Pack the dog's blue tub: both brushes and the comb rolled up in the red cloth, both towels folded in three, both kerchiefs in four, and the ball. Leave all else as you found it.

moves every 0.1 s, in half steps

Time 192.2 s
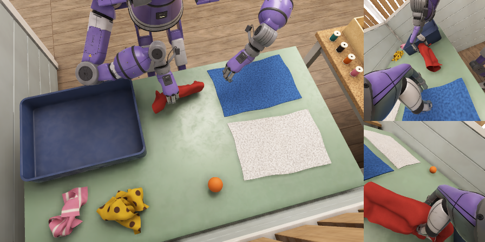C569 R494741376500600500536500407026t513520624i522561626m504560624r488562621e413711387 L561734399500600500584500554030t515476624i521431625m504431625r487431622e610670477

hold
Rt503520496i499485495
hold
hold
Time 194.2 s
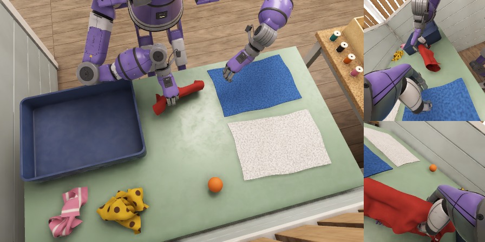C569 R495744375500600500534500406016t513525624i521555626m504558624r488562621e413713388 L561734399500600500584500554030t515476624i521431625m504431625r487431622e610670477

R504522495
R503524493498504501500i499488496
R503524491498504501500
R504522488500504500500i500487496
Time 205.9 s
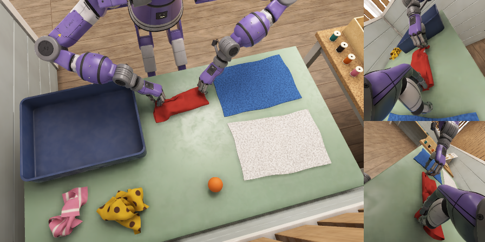C569 R475753376505598480600496506003t515538624i521556625m504556625r488556622e379695403 L535754395507599492577500563035t515479624i521428625m504428625r487428622e607676452

R500516500 L500512500
R500516500 L500512500
R500514500 L500510500
hold
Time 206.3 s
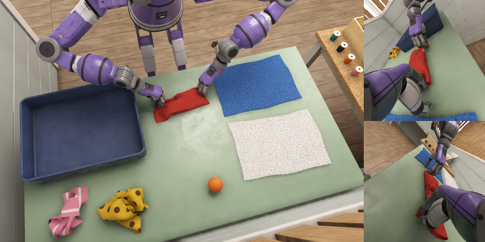C569 R475756376505598480600496506003t515538624i521556625m504555625r488556622e379696403 L535756395507599492577500563035t515479624i521428625m504428625r487428622e607677451

hold
hold
Ri501500501
Rm500501500 Li500499501
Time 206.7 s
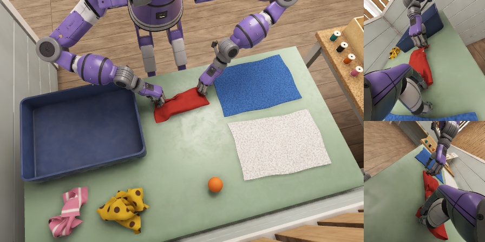C569 R475756376505598480600496506003t515538624i521556625m504556625r488556622e379696403 L535756395507599492577500563035t515479624i521428625m504428625r487428622e607677451

R499506503 L501502502
R497506509 L501502509
R494506516 L500504514
R492506520 L501504519
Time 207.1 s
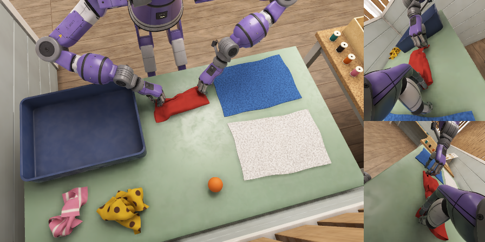C569 R475756378506598480600496506003t515537624i521554625m504556625r488556622e378696404 L535756396507599491577500563036t515479624i521427626m504428625r487428622e608677453

R492506520i500503500 L500504522
R492506520i500503501 L500504522e502496511
R492506520 L501504519
R490506521 L501504519i501502499
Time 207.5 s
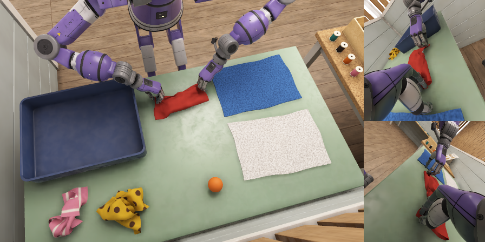C569 R473756382506598479600496506003t515538624i521555626m504556625r488556622e377695406 L535756400507599491577501563036t515479624i521427626m504428625r487428622e608677456

R490506521 L500504522
R492506520i501502500 L500504522
R493506519 L501502519
R495506513 L501502512i500501500
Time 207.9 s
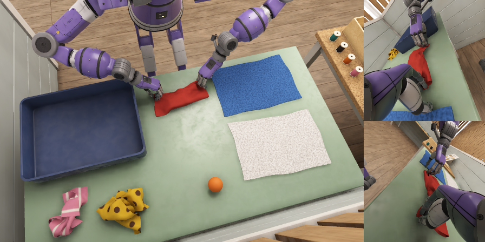C569 R472756386506598480600496506004t515538624i521556625m504556625r488556622e375694408 L535756405507599491577500563036t515479624i521428625m504428625r487428622e609677459

hold
hold
hold
hold
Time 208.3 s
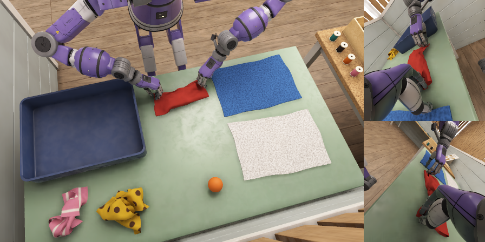C569 R472756386506598480600496506004t515538624i521556625m504556625r488556622e375694408 L535756405507599492577500563036t515479624i521428625m504428625r487428622e609677459

Li500501501
R498502501 L500500500
R498496501 L500494500
R498490501i500501501 L500488500i500501500
hold
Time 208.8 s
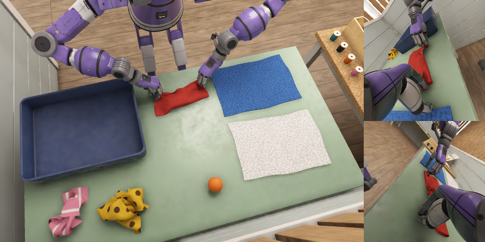C569 R472755386505598480600496506004t515538624i522558626m504556625r488556622e374693408 L535755405507599492577500563035t515479624i521429626m504428625r487428622e609677460

Ri500498500 Li500499499
Ri500498499 L500500500
Li500499500
hold
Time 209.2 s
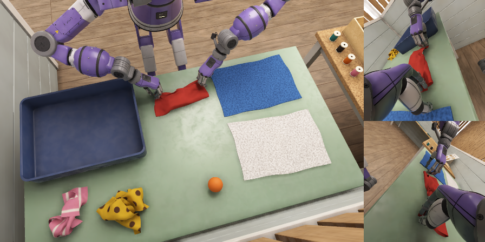C569 R471755386505598480600496506003t515537624i521556625m504556625r488556622e374693408 L535755405507599492577500563036t515479624i521428625m504428625r487428622e609677460

hold
R505494497506506501500t500496500i500505500m500504500r500505500 L496494491502498503500
R509486492511514502500t500490500i500510500m500510500r500509499 L489488481505494504500
R510484491514518503500t500485500i500515500m500514500r500515500 L486486476505494504500
